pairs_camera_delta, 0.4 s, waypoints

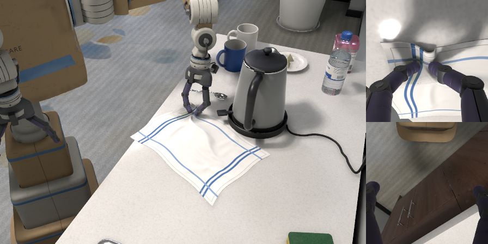R -401 61 984, 1 76 66, 93 -25 27, 126, tips 0 -74 146, 0 74 147. L 36 -36 1205, -10 88 47, 76 37 -54, 11, tips 0 10 146, 0 -17 148. Camera 1690, -2 -76 -65

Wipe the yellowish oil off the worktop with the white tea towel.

R: position x=+2 y=+0 z=+0 rotation rx=+0.0 ry=-0.1 rz=+0.1 | L: position x=-33 y=+3 z=+11 rotation rx=+0.3 ry=+0.4 rz=-0.6 grip=-11 thumb thumb_x=+0 thumb_y=-19 thumb_z=-9 index index_x=+0 index_y=+33 index_z=-16
